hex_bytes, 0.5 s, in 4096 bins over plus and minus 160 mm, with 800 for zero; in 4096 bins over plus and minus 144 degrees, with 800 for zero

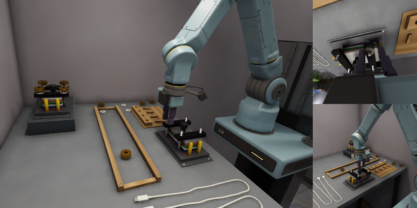R 70 238 516, 1 100 0, -40 0 92, 28. Camera 318, 4 34 94, 99 -11 0

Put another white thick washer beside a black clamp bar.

8067FA7098008008009B1
